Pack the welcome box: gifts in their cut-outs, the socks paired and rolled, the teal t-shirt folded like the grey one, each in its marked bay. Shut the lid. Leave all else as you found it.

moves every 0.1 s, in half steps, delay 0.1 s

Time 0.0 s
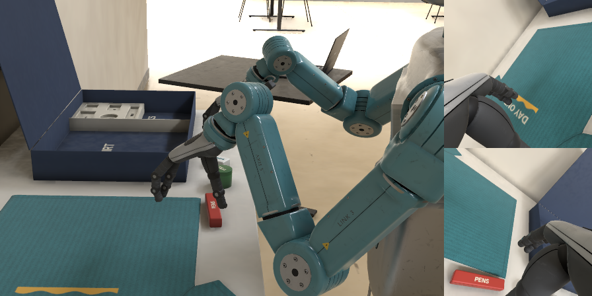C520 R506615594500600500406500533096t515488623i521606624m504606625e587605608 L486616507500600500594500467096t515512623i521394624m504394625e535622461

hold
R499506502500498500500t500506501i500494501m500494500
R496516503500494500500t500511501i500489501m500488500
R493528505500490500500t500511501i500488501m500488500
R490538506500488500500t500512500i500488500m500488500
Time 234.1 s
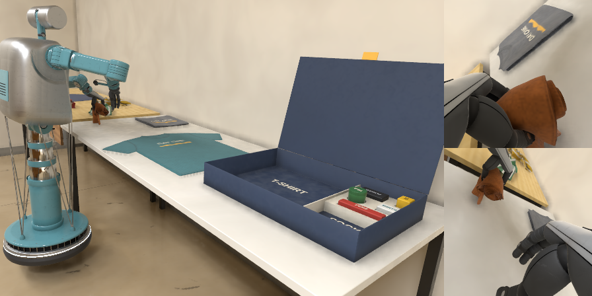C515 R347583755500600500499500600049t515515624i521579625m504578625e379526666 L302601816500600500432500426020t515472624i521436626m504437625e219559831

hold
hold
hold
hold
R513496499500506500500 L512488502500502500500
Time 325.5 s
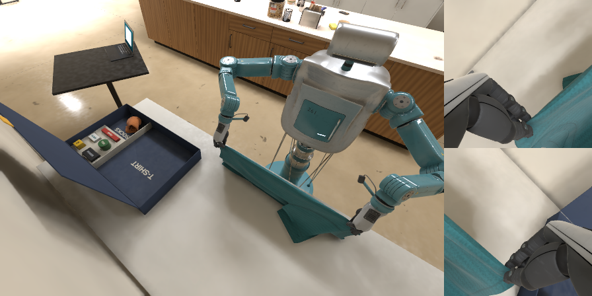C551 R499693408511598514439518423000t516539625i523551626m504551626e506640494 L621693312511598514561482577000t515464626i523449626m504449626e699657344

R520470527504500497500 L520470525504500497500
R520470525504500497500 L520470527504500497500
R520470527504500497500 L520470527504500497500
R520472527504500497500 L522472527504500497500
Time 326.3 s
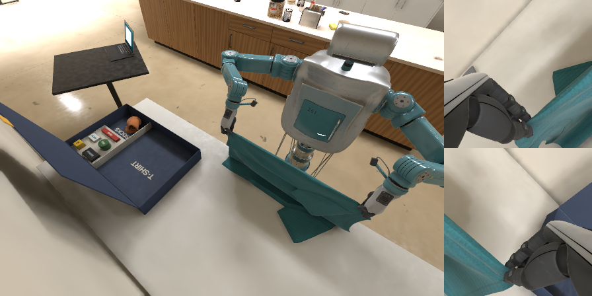C551 R507681420514597518440523423000t516539625i523551626m504551626e507636502 L630681323514597518560477577000t515464626i523449626m504449626e706652345

R505494505 L505494505
hold
hold
hold
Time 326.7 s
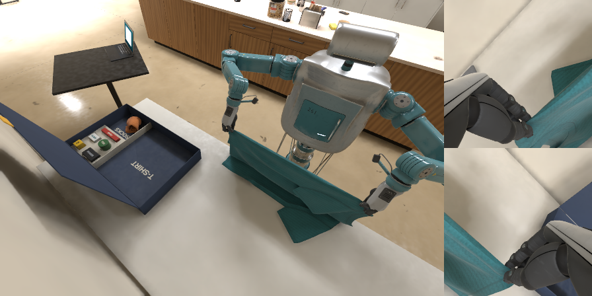C551 R509679421515597519440524423000t516539625i523551626m504551626e507635503 L631679324514597519560476577000t515464626i523449626m504449626e707651345

hold
hold
hold
hold
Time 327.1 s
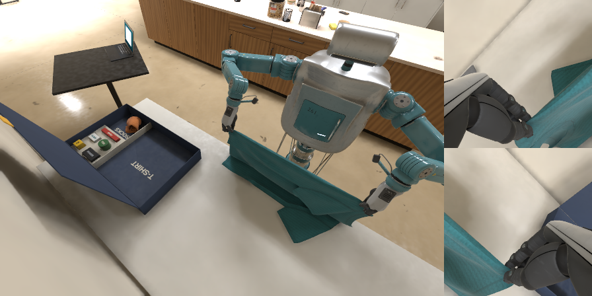C551 R509679421515597519440524423000t516539625i523551626m504551626e507635503 L631679324515597519560476576000t515464626i523449626m504449626e706651345

hold
hold
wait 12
R495508497 L497508496
R493516491 L492516489
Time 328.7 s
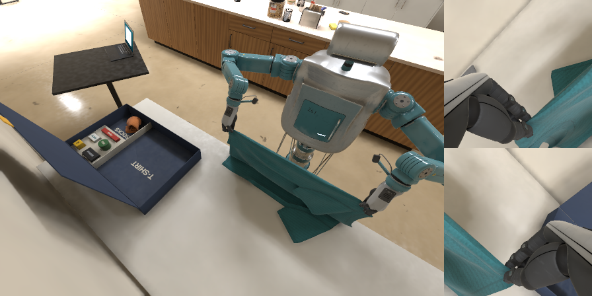C551 R508679421515597519440524423000t516539625i523551626m504551626e507635503 L631679324515597519560476577000t515464626i523449626m504449626e706651345

R487526484e496502490 L487526484
R482534478498500502500 L482534478498500500500e492508499
R482538476 L482538476
R482538478498500502500 L482538478496500503500
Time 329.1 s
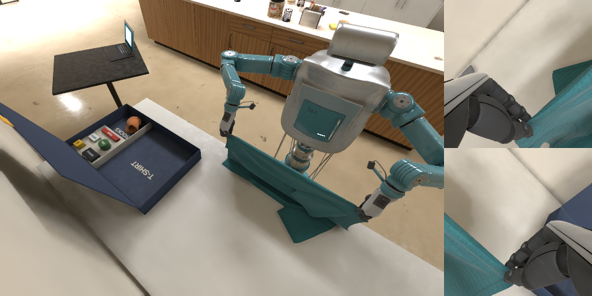C551 R505685417514597518440523423000t516539625i523551626m504551626e507636501 L628685320515597518560477577000t515464626i523449626m504449626e705653344

R482540478498500502500 L482540478
R482538476496500503500 L482538476
R482538476 L484538476498500502500
R482538478 L483538480
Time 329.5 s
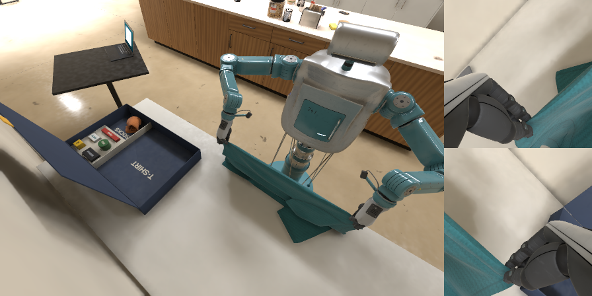C551 R502694412513598517440521423000t516539625i523551626m504551626e506638497 L624694315513598517560478577000t515464626i523449626m504449626e702656344

R482538478 L484538478
R482538478498500502500 L482538478498500500500
R482538478496500503500 L482538476496500503500
R484538478 L482538478
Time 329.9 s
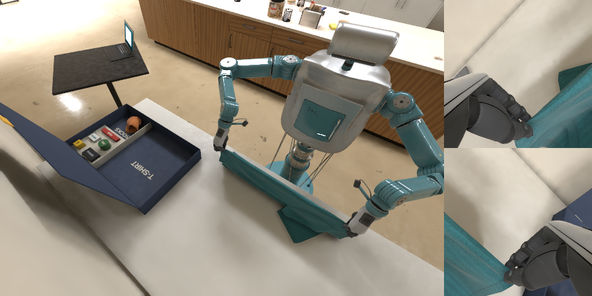C551 R498701408512598516440521423000t516539625i523551626m504551626e506642492 L621701311513598516560479577000t515464626i523449626m504449626e698660345

R482538478 L484538478
R482538478498500502500 L482538476498500500500
R482538476 L482538476
R482538476 L482538478498500502500
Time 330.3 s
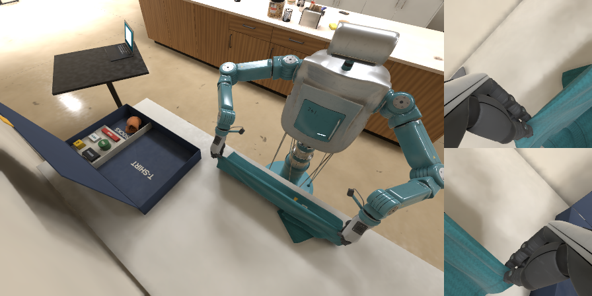C551 R494710403511598515440519423000t516539625i523551626m504551626e506645487 L616710306512598515561481577000t515464626i523449626m504449626e694663345

R482536476498500500500 L482536476
R480536477 L482536474498500500500
R480536475498500502500 L480536475496500501500
R480534475496500503500 L480534475496500503500
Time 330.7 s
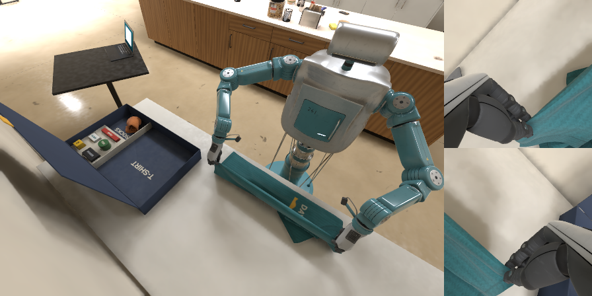C551 R490718398511598514440518422000t516539625i523551626m504551626e507649481 L613718301511598514561482577000t515464626i523449626m504449626e688666345

R480534475496500503500 L480532475
R478532473 L480532473498500502500
R477532471496500503500 L478532473496500503500
R480532473 L478532473
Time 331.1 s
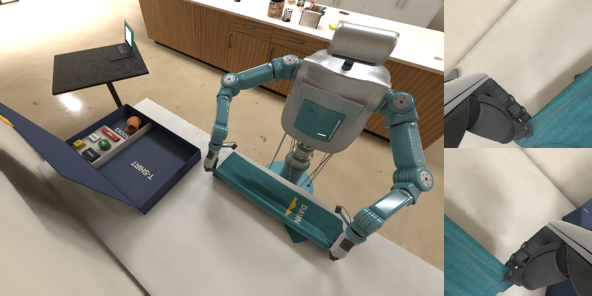C551 R486725392510599513439516422000t516539625i523551626m504551626e508653475 L608725295510599513561484578000t515464626i523449626m504449626e681669346

R480532475498500502500 L480532473496500503500
R478532473496500503500 L479532471496500503500
R477532471497500505500e514514459 L479534471496500503500
R478532473497500505500e516512459 L478532473496500503500
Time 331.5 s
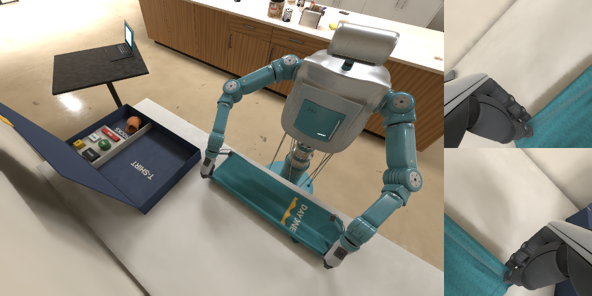C551 R481733386509599510439514422000t516539625i523551626m504551626e511658467 L603732289508599511561486578000t515464626i523449626m504449626e672670346

R480526475496500503500 L480526475494500503500
R482522478496500503500 L484522478494500503500
R487516484497500505500 L487516484
R490512487497500505500 L490510487496500503500
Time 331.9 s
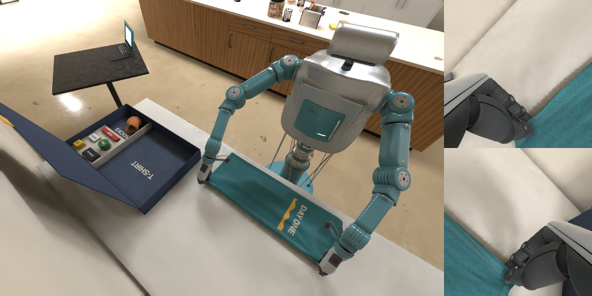C551 R477738381507599508439511421000t516539625i523551626m504551626e515661459 L599738284506599508562490578000t515464626i523449626m504449626e662670348

L495506493
hold
R500502500
hold
hold
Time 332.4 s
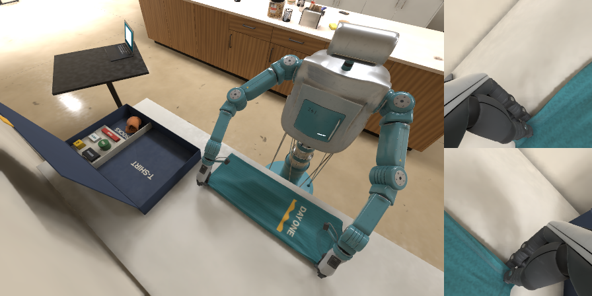C551 R476739379505600507439509421000t516539625i523551626m504551626e516662456 L598739283505600507562491578000t515464626i523449626m504449626e659670348

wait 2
Rt502529487m501491495 Lm500509495
Rt501518492i497491496m500499497 Lt502479492i497510496m500501498
Rt500496498i499510500m500513500 Lt500501498i499490500m500487500
Rt499480500i500521500m500524500 Lt500517499i500477500m501476500
Rt500476500i500524499m500522500 Lt501522499i500477500m500478500
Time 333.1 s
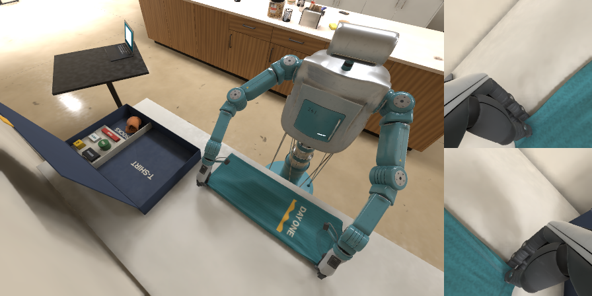C551 R476739379505600507439509421003t515538624i521556626m504558625e516662456 L598739283505600507562491578005t515463625i521445626m504442625e659670348

Ri499519499m500515500 Li500480499m500485500
Rt500492499i499508499m500505499 Lt500508500i499492499m500495500
Ri500502500m500501500 Li500498499
Lt500499500
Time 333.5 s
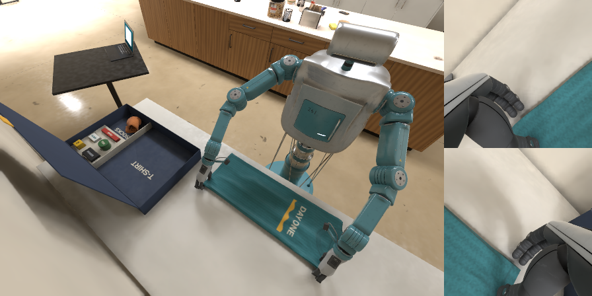C551 R476739379505600507439509421045t515517624i521577625m504577625e516662456 L598739282505600507562491578045t515483624i521423625m504423626e659670348

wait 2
R500500498498500500500t500501500 L498500498498500500500
R497498496496500503500 L497498496496500503500
R495498497494500503500 L495498497495500505500
R495498495493500505500 L497500494495500505500
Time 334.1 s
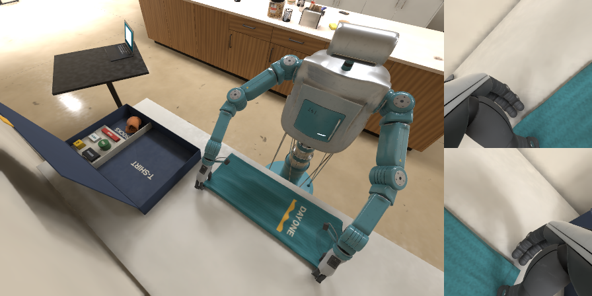C551 R476739379504600506439507421044t515517624i521577625m504576625e516662457 L598739282505600505562493578044t515483624i521424625m504424626e659670348

R495500495493500505500 L495500495493500505500
R495498495493500505500 L495498495493500505500
R495496495495500505500 L495496495495500505500
R495494495495500505500 L497494494495500505500
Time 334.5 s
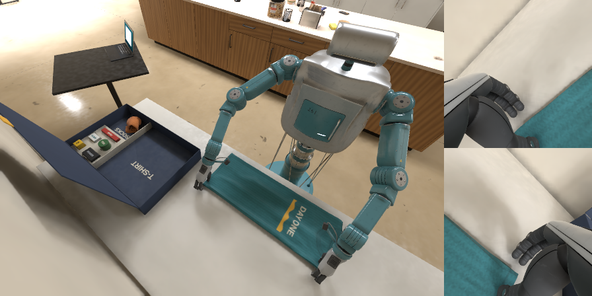C551 R475739378501600501439502421044t515518624i521577625m504576625e516662458 L597739281501600501562498579044t515483624i521424625m504424626e661672349

R497492494 L497492494
R497486496496502503500 L497486496496500503500
R500474498496500503500 L498474498496498503500
R500462502496500503500 L502464500496500503500
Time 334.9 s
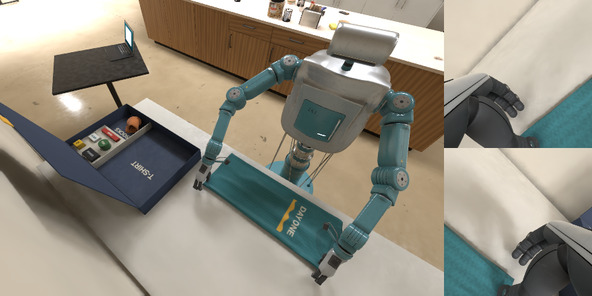C551 R474737377499600498439498421044t515518624i521577625m504576625e515662459 L596737280498600498562502578044t515483624i521424625m504424626e663672348

R503448506 L505448503e536486486
R505444507 L505444507e536482484
R505462505 L503462506
R502488502
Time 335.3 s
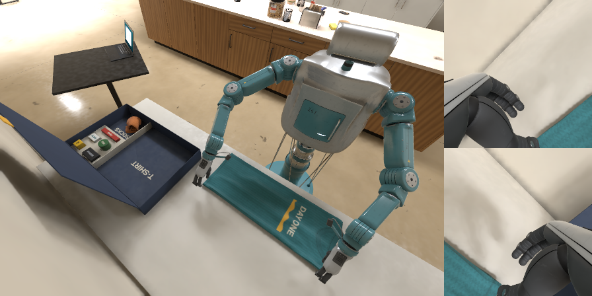C551 R474727377497600496438495421044t515518624i521577625m504576625e512658465 L597727280497600496562505578044t515483624i521424625m504424626e669669346

L500498500
R500500498
hold
R502498500 L498500502500498500500
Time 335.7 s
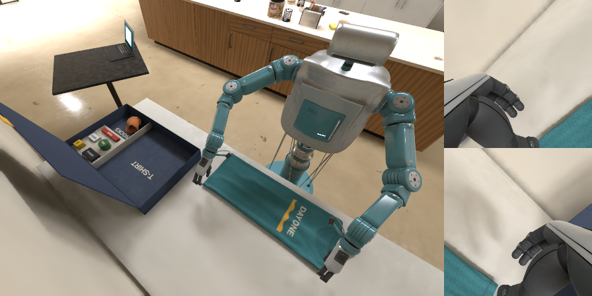C551 R475725377497600496438495421044t515518624i521577625m504576625e511657465 L597725281497600496562505578044t515483624i521424625m504424626e670669346

R508496497500496500500 L492496515500496500500
R515490492500492500500 L485490533500492500500
R526482486500488500500 L478484554500488500500
R535478480502484500500 L468480570502486500500
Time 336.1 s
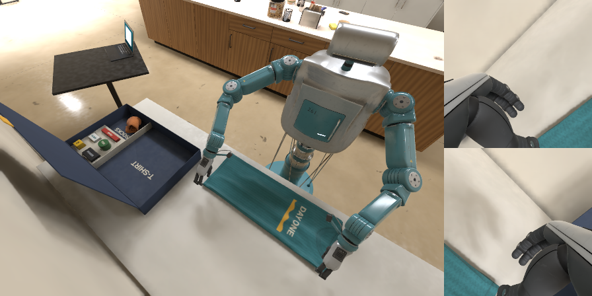C551 R476724377497600496441495420044t515518624i521577625m504576625e511656465 L595724284497600496559505580044t515483624i521424625m504424626e671670346

R537478480502484500500 L465476576502484500500
R539476478502484500500e499484492 L464476579502482500500
R537476478502482500500e498482490 L466476578502482500500
R539476478502482498500 L465476576502484498500
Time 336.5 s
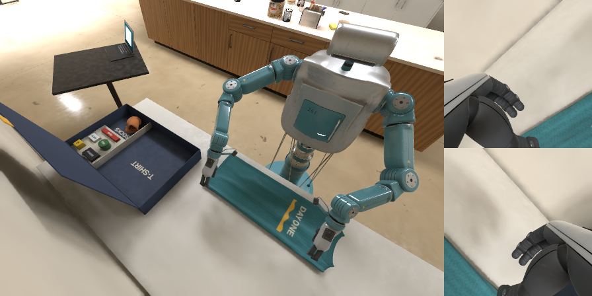C551 R484719372497600497450496413044t515518624i521577625m504576625e511654464 L588719300497600496549504587044t515483624i521424625m504424626e671673348

R539476480502484498500 L465478576504484497500
R537476480502484500500 L464476579504484499500
R537476480502482500500 L466476578502484500500e455504513
R539474478500482498500 L465476576502482498500e450502514
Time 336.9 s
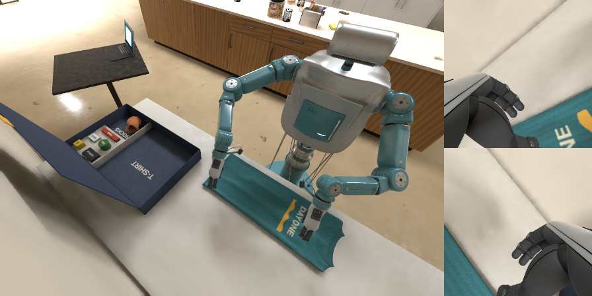C551 R491715368499600498460497408044t515518624i521577625m504576625e511652462 L582715314498600498540503592044t515483624i521424625m504424626e664675350

R539476478502484498500 L465476576502482498500e444502519
R537478480502484500500 L464476579502484500500
R537474480502482500500 L465476576502484500500
R537476480502482498500 L467478574502484498500
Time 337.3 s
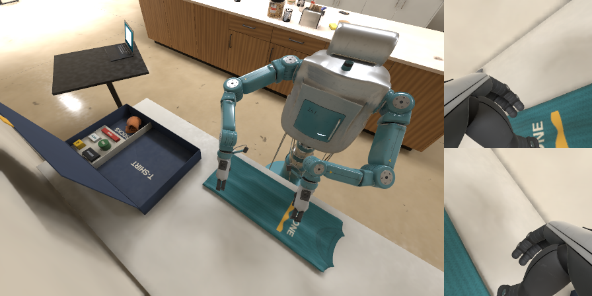C551 R499710364499600499472499404044t515518624i521577625m504576625e511650459 L575709331499600498527502596044t515483624i521424625m504424626e653676354

R533478481502486498500 L468480570502486498500
R530482483500488500500 L473482561502486500500
R522486488500490500500 L479484546502490500500
R515490492500492500500 L487490530500494500500
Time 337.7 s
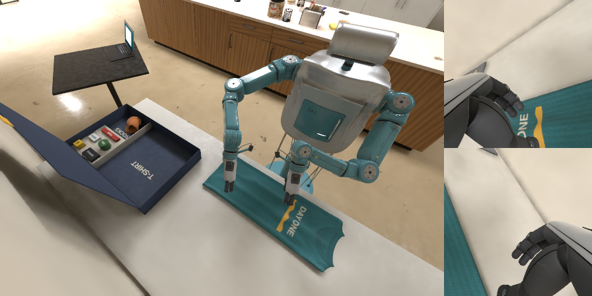C551 R508704359500600500485500401044t515518624i521577625m504576625e512648455 L567704348500600500515500599044t515483624i521424625m504424626e641676361

R507494495 L492496515
R504498497
hold
hold
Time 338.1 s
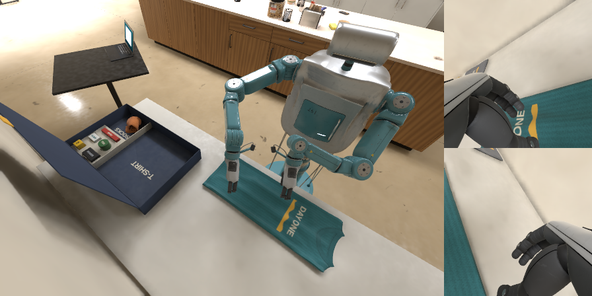C551 R510703358500600500488500401044t515518624i521577625m504576625e513648454 L565703352500600500512500599044t515483624i521424625m504424626e637676364

hold
B499496505
B498488513
B497480523
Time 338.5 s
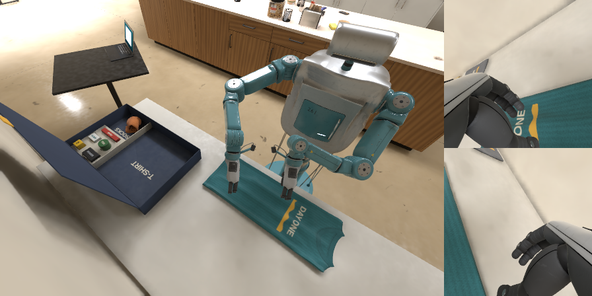C551 R510703358500600500489500401044t515518624i521577625m504576625e512648454 L565703352500600500512500599044t515483624i521424625m504424626e637676364

B497473531
B496465540
B495458548
B494452555
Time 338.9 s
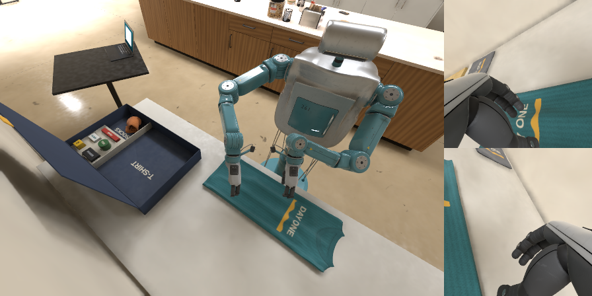C551 R512703354500600500500500400044t515518624i521577625m504576625e505648451 L568703354500600500501500600044t515483624i521424625m504424626e638676372

B494447561
B494442567
B494438571
B494435574
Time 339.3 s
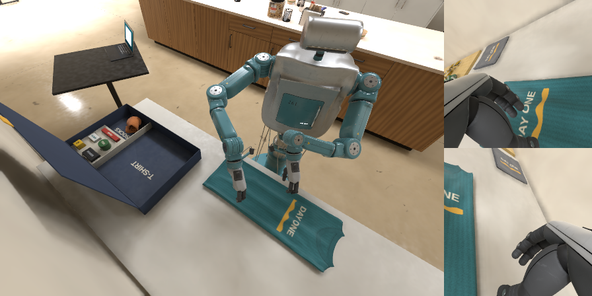C551 R516703348500600500520500402044t515518624i521577625m504576625e491648441 L571703359500600500481500598044t515483624i521424625m504424626e636676390

B494433577
B494432579
B493432579
B493433578
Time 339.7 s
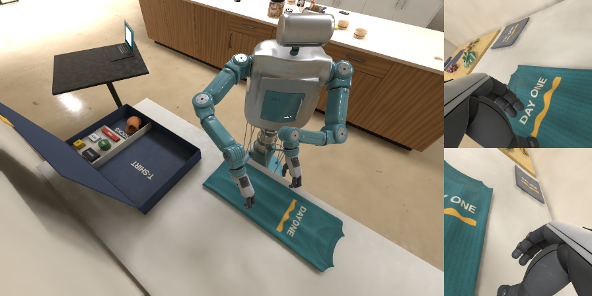C551 R523703341500600500543500409044t515518624i521577625m504576625e476648426 L574703365500600499458500591044t515483624i521424625m504424626e630676410

B494434576
B494437572
B494441568
B495445564
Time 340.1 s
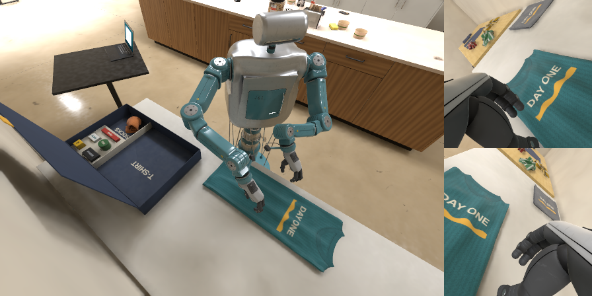C551 R531703337500600500562500422044t515518624i521577625m504576625e466648408 L575703371500600499438500579044t515483624i521424625m504424626e619676429

B495450558
B495456551
B495463543
B496470535
